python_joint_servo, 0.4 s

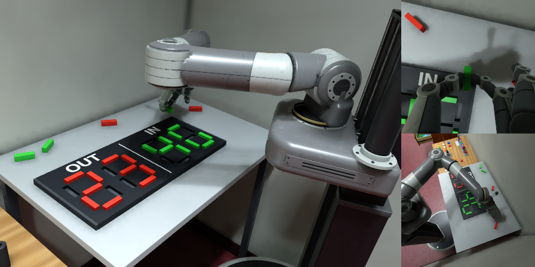R joints -27 89 -84 115 84 92 -17, 566 -277 878, 33 -11 -94, -22 -98 4, 10, tips 0 -19 175, 30 100 174, 0 14 177, -30 106 172. Torso joints 795. Camera 154 883 1439, 20 -86 -48, -95 -28 11
arm.servo_j([-0.477, 1.560, -1.458, 2.014, 1.474, 1.612, -0.293])
arm.gripper.move(0.010)
arm.move_thumb(0.000, -0.019, 0.175)
arm.move_index(0.030, 0.100, 0.174)
arm.move_middle(0.000, 0.014, 0.177)
arm.move_ring(-0.030, 0.106, 0.172)
torso.move(0.795)

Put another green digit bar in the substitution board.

arm.servo_j([-0.590, 1.555, -1.404, 2.278, 1.532, 1.615, -0.351])
arm.gripper.move(0.000)
arm.move_thumb(0.000, -0.008, 0.171)
arm.move_index(0.030, 0.098, 0.176)
arm.move_middle(0.000, -0.003, 0.170)
arm.move_ring(-0.030, 0.109, 0.169)
torso.move(0.801)
